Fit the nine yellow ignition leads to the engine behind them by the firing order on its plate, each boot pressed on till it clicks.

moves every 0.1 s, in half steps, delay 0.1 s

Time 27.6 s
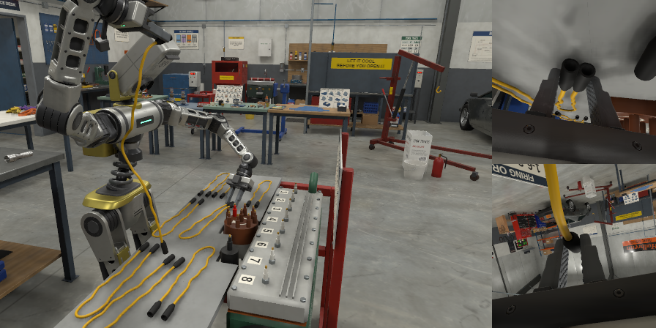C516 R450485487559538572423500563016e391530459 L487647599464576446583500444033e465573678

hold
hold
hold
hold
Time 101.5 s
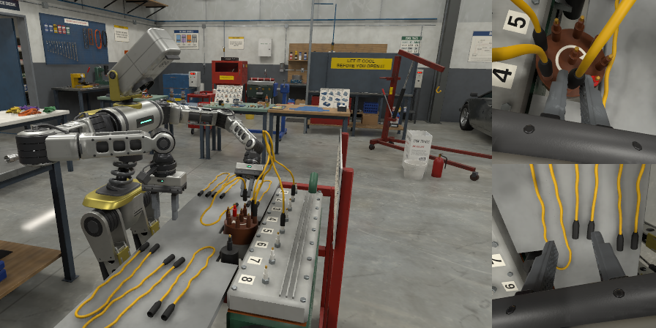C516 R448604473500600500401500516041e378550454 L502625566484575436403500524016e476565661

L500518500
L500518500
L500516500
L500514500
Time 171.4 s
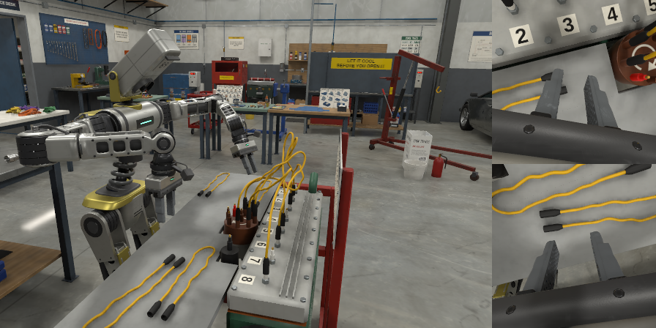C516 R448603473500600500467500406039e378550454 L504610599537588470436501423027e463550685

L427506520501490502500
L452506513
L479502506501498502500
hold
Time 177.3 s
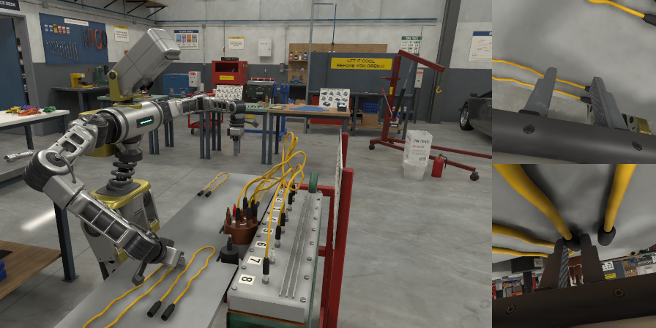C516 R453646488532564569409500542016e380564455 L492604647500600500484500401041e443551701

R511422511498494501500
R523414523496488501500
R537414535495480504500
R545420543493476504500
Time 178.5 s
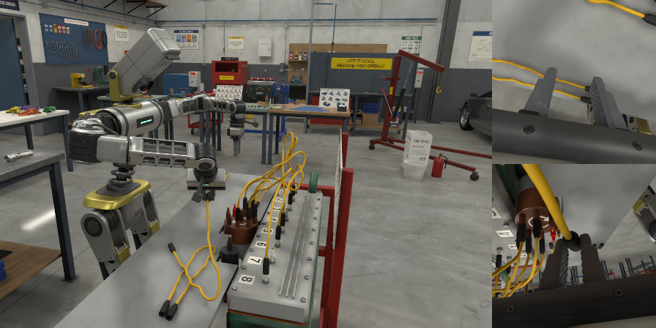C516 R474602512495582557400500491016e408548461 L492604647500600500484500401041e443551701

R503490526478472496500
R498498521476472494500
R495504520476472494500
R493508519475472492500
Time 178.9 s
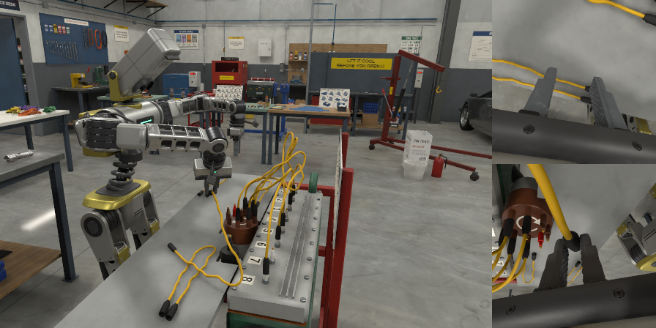C516 R474601517487591540405500470016e416542466 L492604647500600500484500401041e443551701

R490508517476472490500
R492508517476474490500
R492508517478474489500
R493508519478472488500
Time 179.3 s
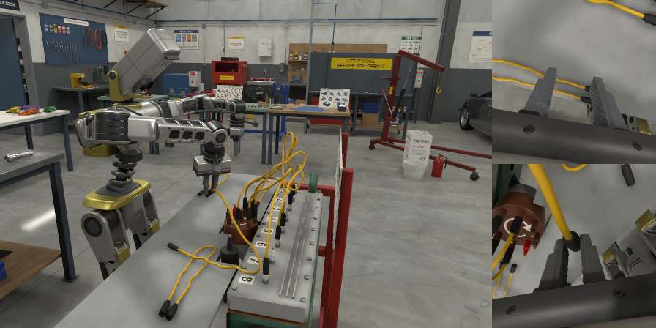C516 R472603521488597521413500451016e420539469 L492604647500600500484500401041e443551701

R493508519479472485500
R493508519479474485500
R493508519481474485500e513478517
R493506519481474483500
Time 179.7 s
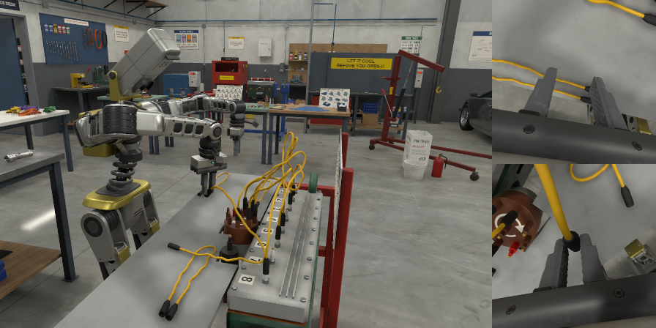C516 R471605525497600504424500434016e423535473 L492604647500600500484500401041e443551701

R494506522481474483500
R499508525482474480500
R505510532481476478500
R508510537481478476500
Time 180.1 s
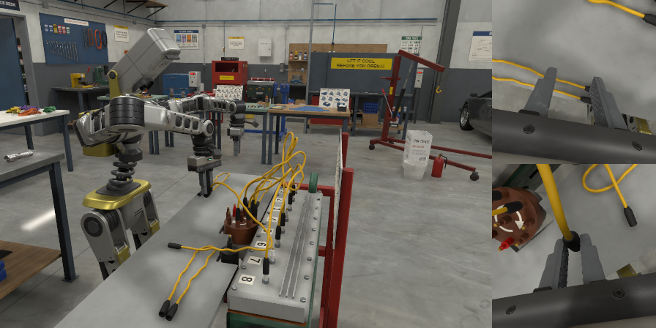C516 R470607531512599491438500421016e427531478 L492604647500600500484500401041e443550701

R516510543482482474500
R524510549482484472500
R531512558481488470500
R537512566481492470500
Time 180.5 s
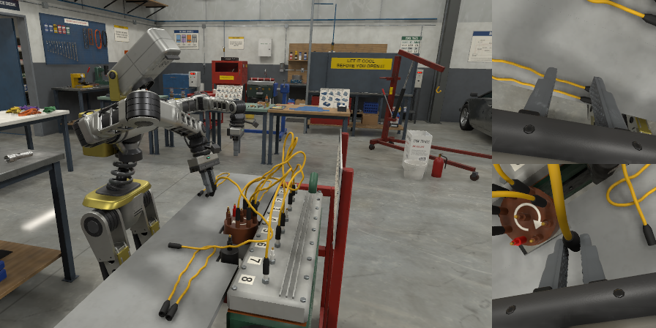C516 R475609542533592480448500414016e436529490 L492604647500600500484500401041e443550701

R543512571483496467500e552498604
R547516570483496467500e547508609
R551530556484496473500
R552546537488498479500
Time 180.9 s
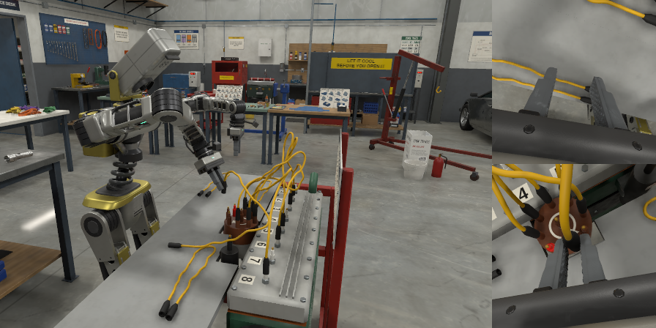C516 R485613556553579470451500413016e446532512 L492603648500600500484500401041e443550701

R550550509
R546544485
R544530473
R539516475
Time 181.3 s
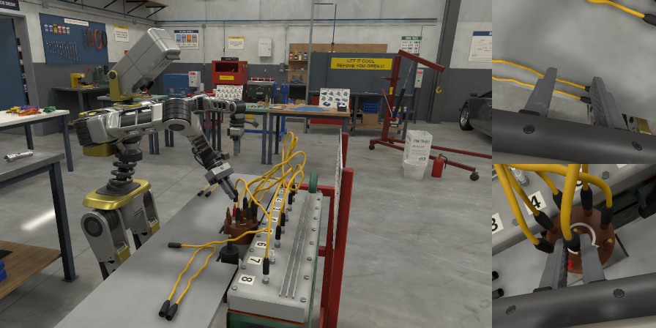C516 R495623555557576468451500413016e449539515 L492604647500600500484500401041e443550701

R523506485
hold
R500500500499500498500
hold
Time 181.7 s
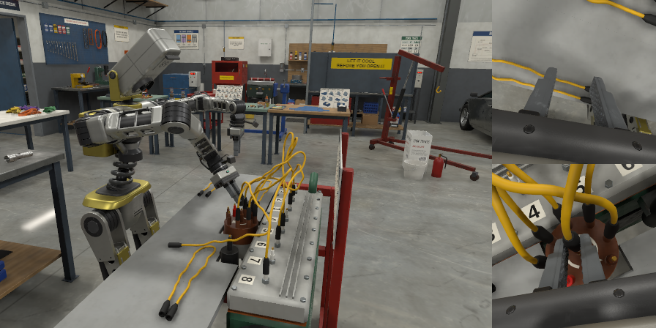C516 R498623553557575468451500413016e449540514 L492604647500600500484500401041e443551701

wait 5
R498500501
hold
hold
hold
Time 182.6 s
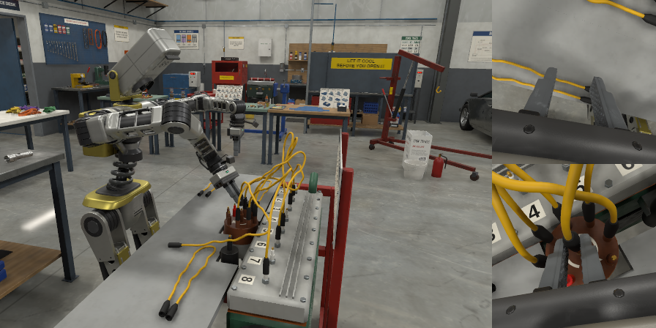C516 R498623553558575468451500413016e449540515 L492604647500600500484500401041e443551701

R500508500
R500516500
R500520500502500499500
R500518500
R500516500
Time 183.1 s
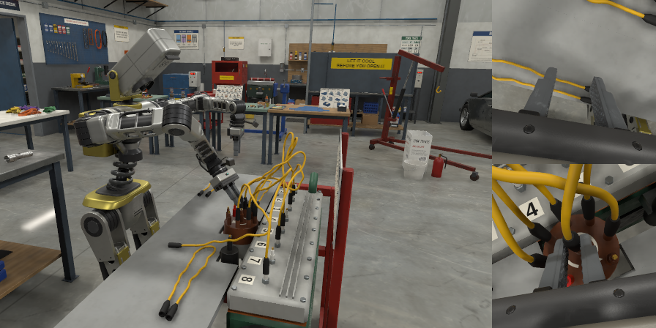C516 R498627553558575469451501413016e450543515 L492604647500600500484500401041e443551701

R500516500
R500516500
R498516501
hold
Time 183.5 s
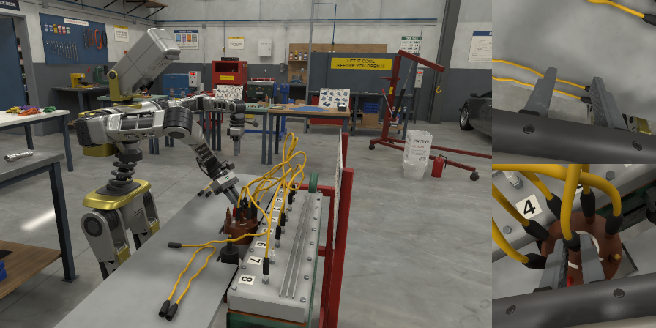C516 R499630553558575468451501413016e450545516 L492604647500600500484500401041e443550701

hold
hold
hold
hold
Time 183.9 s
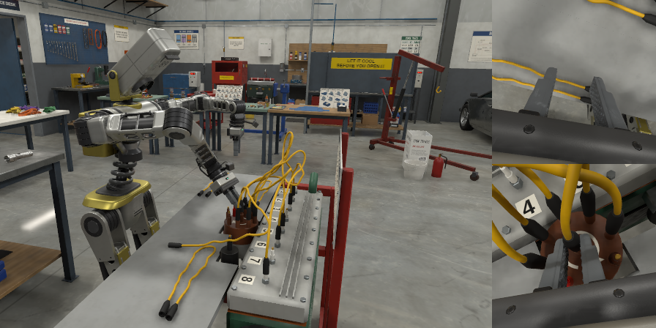C516 R499630553559574468451501413016e450545516 L492604647500600500484500401041e443550701

hold
R498510501
R498522501
R498534501
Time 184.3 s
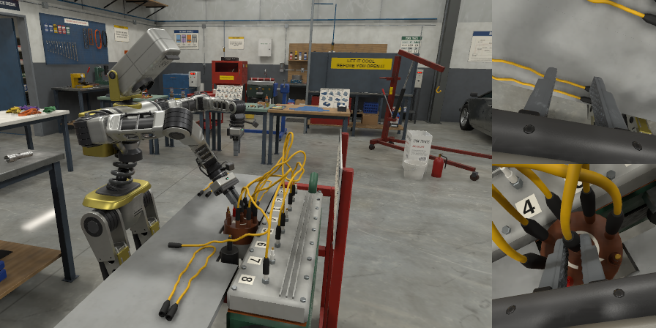C516 R499630553559574468451501413016e450546516 L491604647500600500484500401041e443550701

R496536501
R496542501502498506500
R496542501
R496540501
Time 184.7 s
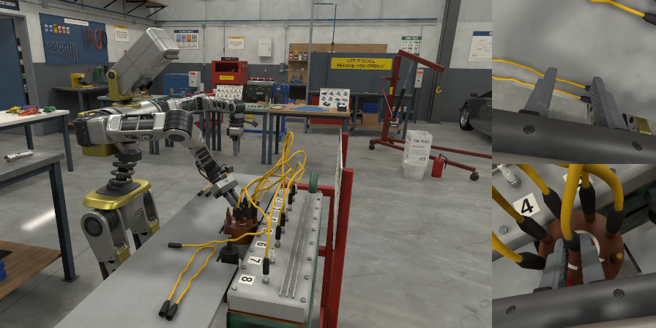C516 R499632553560573467451501413016e451547517 L491603647500600500484500401041e443550701

hold
R496538501
R496526501
R496514501
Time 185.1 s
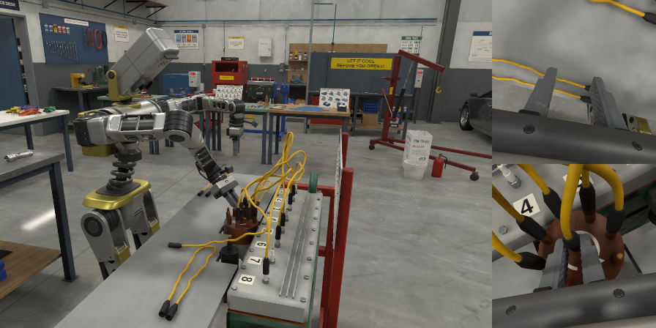C516 R499632553561572467451501413016e451547517 L491603647500600500484500401041e443551701

R496502501
R496494501
R496492501
hold
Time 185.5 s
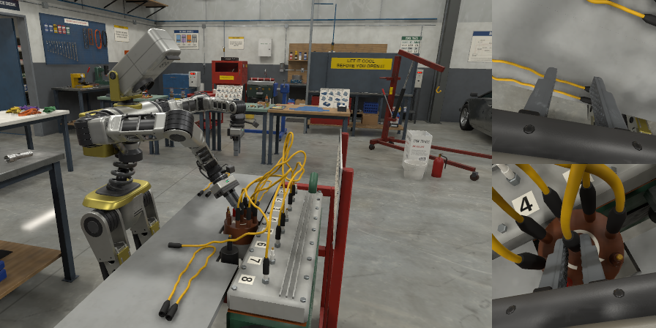C516 R499632553558575469452501412016e450546516 L492604647500600500484500401041e443551701

hold
hold
R494492502500500500511
hold
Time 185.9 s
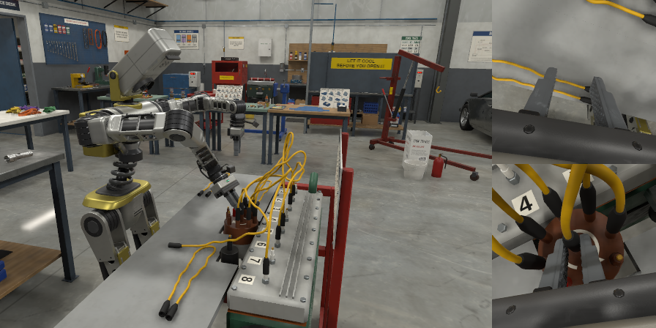C516 R499632553558575469452501412027e450546516 L492603647500600500484500401041e443550701

R496494501
hold
R501498502
R486484508
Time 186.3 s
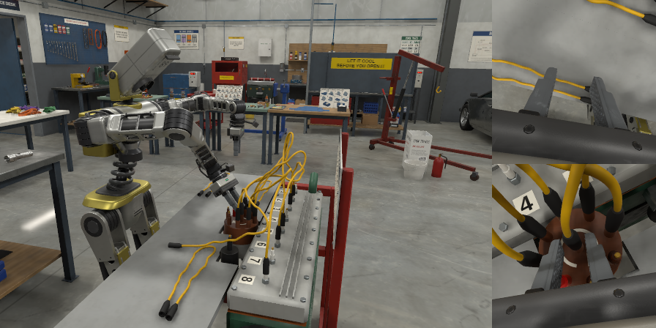C516 R498631553558575469452501412027e450545515 L492604647500600500484500401041e443550701

R469466517498500501500
R458448522
R452436522499502502500
R448430506504502507500
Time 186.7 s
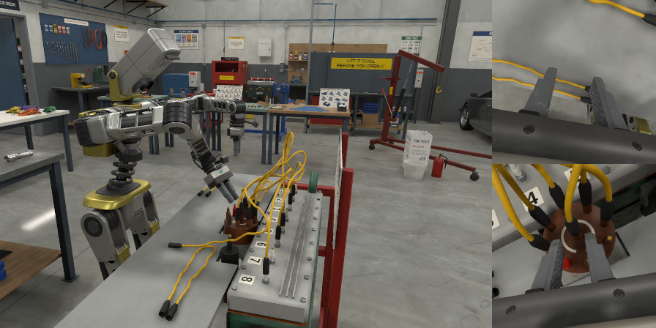C516 R490620557557575468452500413027e449538516 L492604647500600500484500401041e443550701

R446434484509502516500
R450456454513502523500
R456476433516504529500
R461486428519506532500
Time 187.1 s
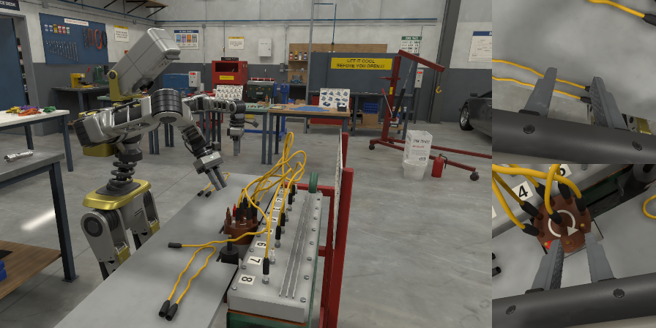C516 R479610549544586475450500413027e442530500 L492604647500600500484500401041e443551701

R464488431519508532500
R468492438517510531500
R470494446517510531505
R473500454519506530500e455508444
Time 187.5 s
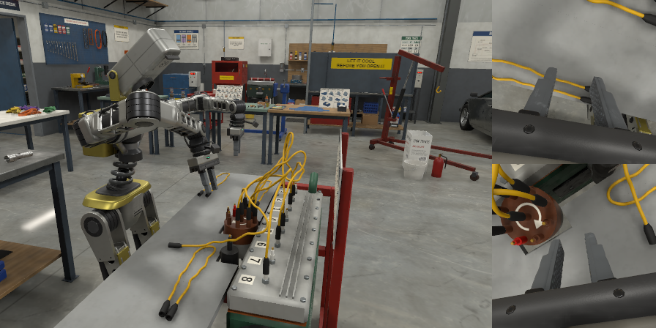C516 R472608536522596485445500417032e431531482 L492604647500600500484500401041e443551701

R472508460519500530504e462518453
R471514469519496530500e470526461
R470518475519492530503
R472520475519490530500
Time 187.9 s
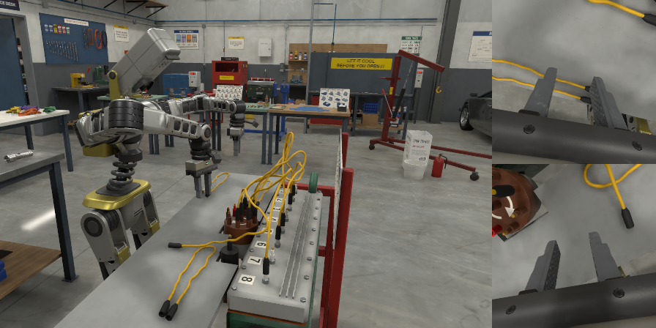C516 R465610529500600500447500415039e424535473 L492603647500600500484500401041e443550701

R472520475519490530500
R470520475517490531500
R470520475517490531500
R472518475517492531500
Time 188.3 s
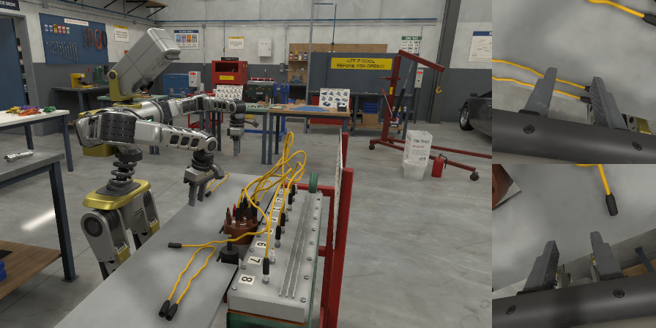C516 R459615523477596513453500412039e421542469 L492604647500600500484500401041e443551701

R472518475515492531507
R472518475515490533500
R472520475514490534510
R470520475513490532500
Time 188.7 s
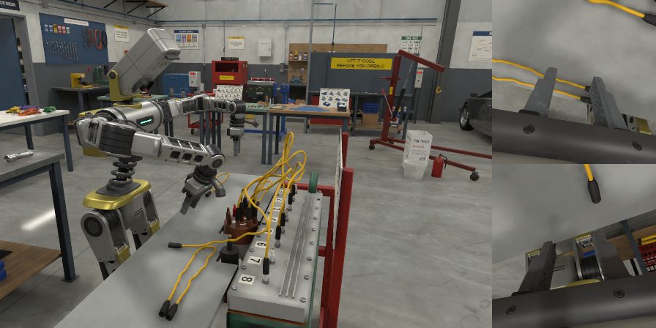C516 R453619518453586521459500409056e421549468 L492604647500600500484500401041e443551701

R470522475513490532512e513522509
R472528475513490532500 Le501496498
R475534476511492530500
R481544485506494521500
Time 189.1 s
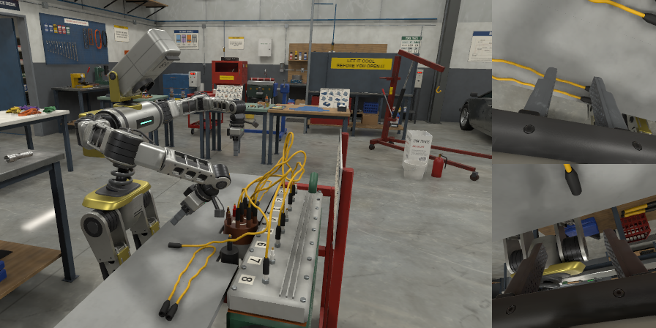C516 R447624512433570525465500406068e425555471 L492603647500600500484500401041e443550701

R490550493503496510500
R497532497
R499510498500500500503
hold
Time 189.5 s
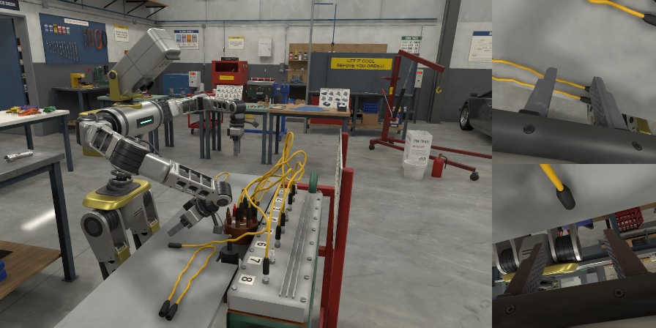C516 R446631511430567525467500406071e426560472 L492604647500600500484500401041e443550701

hold
hold
hold
R494526502496498495477
R487550504495494491462
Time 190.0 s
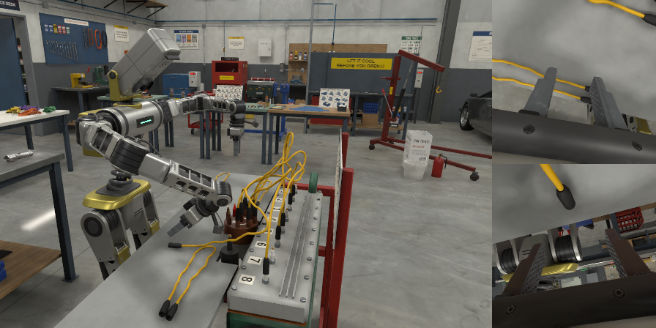C516 R445633511431568524467500405053e426560472 L492604647500600500484500401041e443550701

R483560507497494488500
R487556506497496490500
R492548502498498494500
R498536501
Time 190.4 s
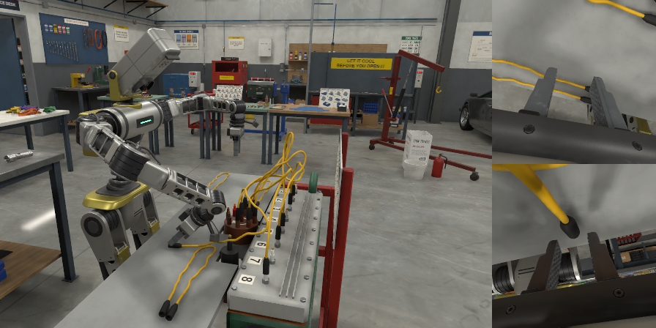C516 R442645512434573520471500404033e426565473 L492604647500600500484500401041e443550701

R500520500
hold
hold
R500500500500500500467
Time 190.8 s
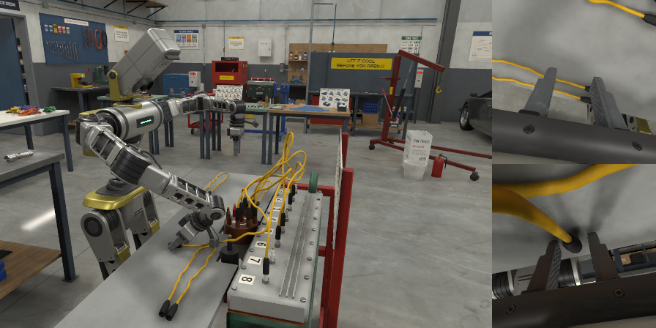C516 R442648512434573520471500404033e426566473 L492604647500600500484500401041e443550701

hold
hold
hold
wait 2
R500474500
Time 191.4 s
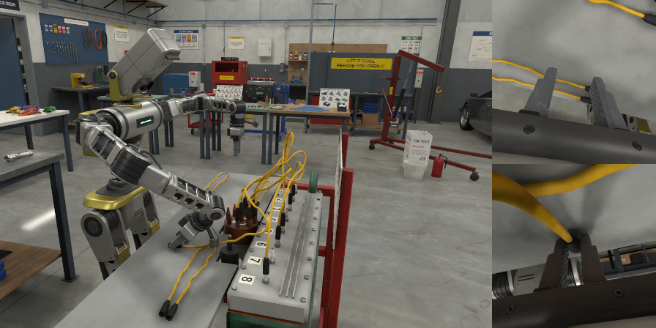C516 R442648512434573520471500404016e426567473 L492604647500600500484500401041e443550701

R502444499499498498500
R508422498497496490500
R515414494496494485500e482438480
R522418490494490477500
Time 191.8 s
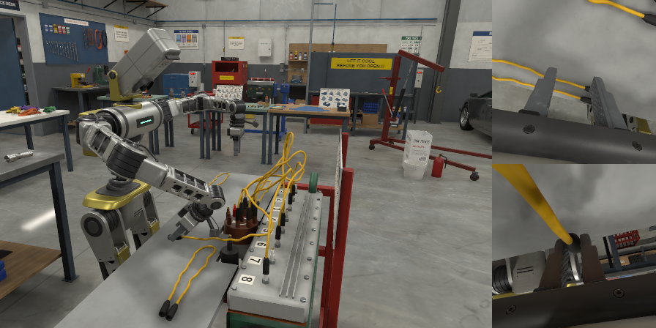C516 R444635512438576518473500404016e423557469 L492604647500600500484500401041e443550701

R525430487492488471500
R527440486493486467500
R529446486495486466500
R530452488495486466500
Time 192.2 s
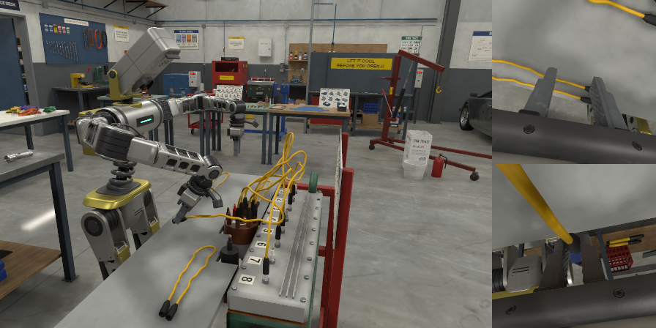C516 R449620509455589508482500402016e417547466 L492604647500600500484500401041e443549701

R530458488495486466500
R528466488495486466500
R528474488497488466500
R530482488499488465500
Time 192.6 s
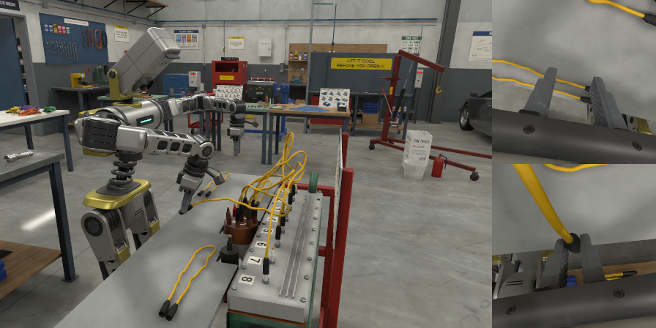C516 R455612507479598501492500400016e410542462 L492604647500600500484500401041e443549701

R530490488499486465500e465490487
R530496488500486465500e463498485
R528500488500486465500 L500500500
R528500488501488466500
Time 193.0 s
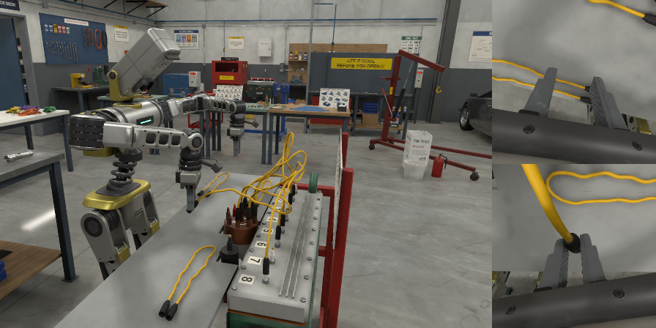C516 R462610504505600500502500400016e402542459 L492604647500600500484500401041e443550701

R528502488503488466500
R528502488503486466500
R528504488505486465500
R530506488505486465500
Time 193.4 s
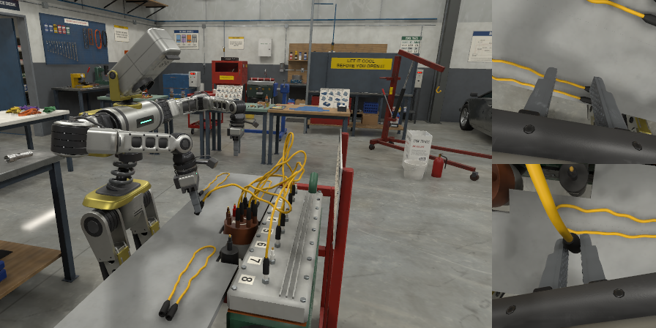C516 R468610501530595504512500401016e393546456 L492604647500600500484500401041e443550701

R530506488505486465500
R528506488507486465500
R528510488507488467500
R533528493506490471500
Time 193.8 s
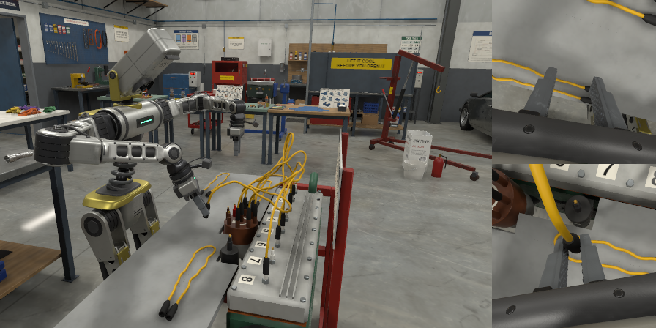C516 R474612499552584512522500403016e385551454 L492604647500600500484500401041e443550701

R541544499506492478500
R548548507504494486500
R549544513
R547530514e561504512
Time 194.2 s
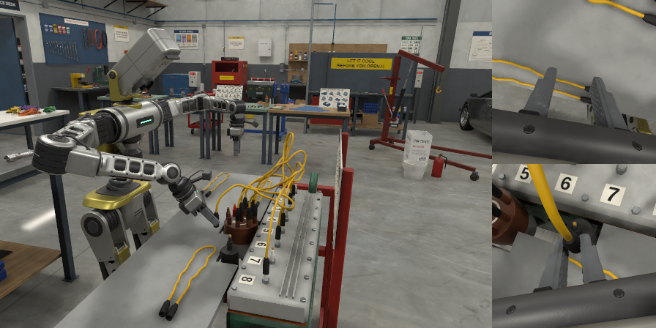C516 R483621499563576518528500404016e392555455 L492604647500600500484500401041e443550701

R543514513
R527504507
hold
hold
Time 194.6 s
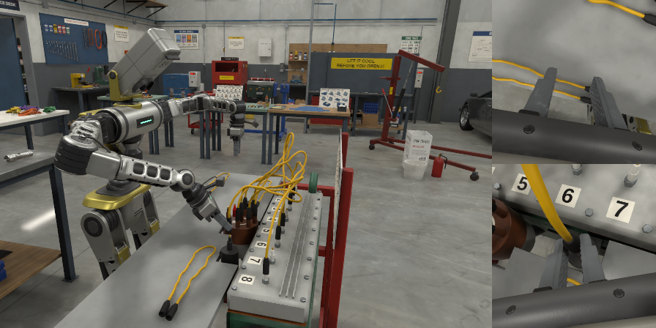C516 R491624501563576518528500404016e399555457 L492604647500600500484500401041e443550701

hold
hold
R500508500
R499516498502500499500
R500520500
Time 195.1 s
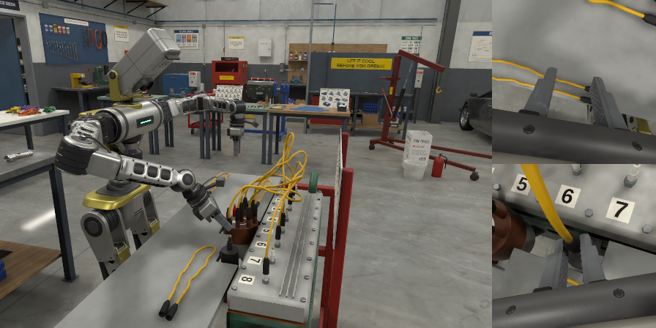C516 R490625501563576518528500404016e399556457 L492604647500600500484500401041e443550701

R500518500
R500518500
R500516500
R500514500
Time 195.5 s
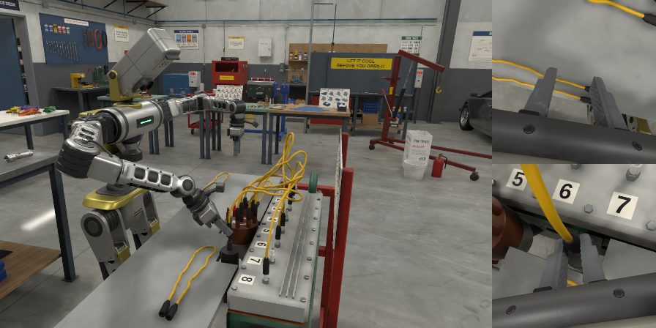C516 R491629501563575519528501404016e399558457 L492604647500600500484500401041e443550701

R500514500
R498512501
hold
hold
